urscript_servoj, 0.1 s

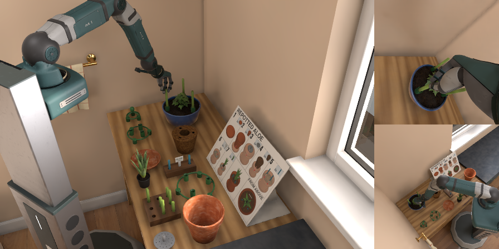R joints 1 74 85 -16 -1, 670 4 196, 0 -1 -100, 100 0 0, 3, tips 15 37 125, 21 52 126, 4 57 126. Torso joints 923. Base. Camera -568 -1023 1164, 65 47 -60, 57 -82 -3
servoj([0.0179, 1.2946, 1.4860, -0.2832, -0.0209])
rq_move(248)
set_thumb([0.015, 0.037, 0.125])
set_index([0.021, 0.052, 0.126])
set_middle([0.004, 0.057, 0.126])
set_torso([0.923])
set_base([0.000, 0.000, 0.0000])

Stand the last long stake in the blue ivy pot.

servoj([0.0199, 1.2891, 1.4907, -0.2823, -0.0225])
rq_move(255)
set_middle([0.004, 0.056, 0.126])
